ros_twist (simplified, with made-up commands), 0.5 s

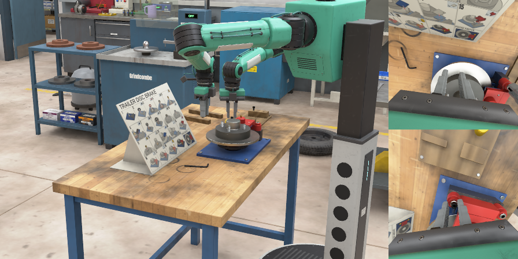R 433 93 109, -1 1 -100, -76 -65 0, 19. L 430 301 165, 0 0 -100, 24 -97 0, 24. Base. Camera -922 2082 806, 59 -75 -30, -78 -62 0

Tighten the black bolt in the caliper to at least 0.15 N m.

right_twist: {linear: {x: -0.002, y: 0.000, z: 0.004}, angular: {x: 0.01, y: 0.00, z: 1.82}}
right_gripper: {position: 0.019}
left_twist: {linear: {x: -0.001, y: 0.000, z: 0.000}, angular: {x: 0.00, y: 0.00, z: 0.00}}
left_gripper: {position: 0.024}
cmd_vel: {linear: {x: 0.000, y: 0.000}, angular: {z: 0.000}}
